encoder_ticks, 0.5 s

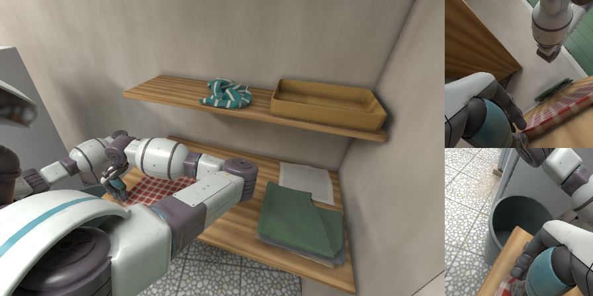R joints 103 21 -88 119 70 -74 8, 476 142 808, 0 -29 -96, 0 96 -29, 4, tips 22 47 152, 30 71 154, 6 72 154. L joints 68 37 -34 73 133 -75 -88, 758 149 807, 0 -76 -65, 0 65 -76, 5, tips 21 -46 152, 30 -71 154, 6 -73 154. Torso joints 372. Base. Camera 24 -452 1504, 78 26 -57, 33 -94 2
3225,2283,1047,3404,2846,1202,2139,4,22,47,152,30,71,154,6,72,154,2826,2465,1659,2879,3564,1196,1052,5,21,-46,152,30,-71,154,6,-73,154,372,0,0,2048

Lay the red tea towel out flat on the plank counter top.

3207,2309,1066,3423,2837,1245,2123,17,22,40,153,30,75,154,6,75,154,2866,2513,1615,2922,3512,1215,1110,20,21,-38,153,30,-77,154,6,-77,154,372,0,0,2048
